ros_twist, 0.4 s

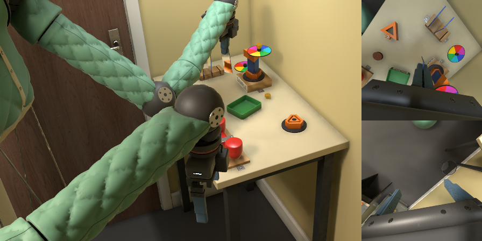R 744 -217 386, 0 0 -100, 0 100 0, 110. L 592 783 182, -9 9 -99, 46 89 4, 2. Base. Camera 936 -900 1072, -26 78 -57, 96 24 -11

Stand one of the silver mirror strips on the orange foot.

right_twist: {linear: {x: -0.002, y: -0.002, z: 0.001}, angular: {x: 0.00, y: 0.00, z: 0.00}}
right_gripper: {position: 0.110}
left_twist: {linear: {x: 0.151, y: -0.187, z: 0.008}, angular: {x: -0.08, y: -0.06, z: 1.29}}
left_gripper: {position: 0.000}
cmd_vel: {linear: {x: 0.000, y: 0.000}, angular: {z: 0.000}}
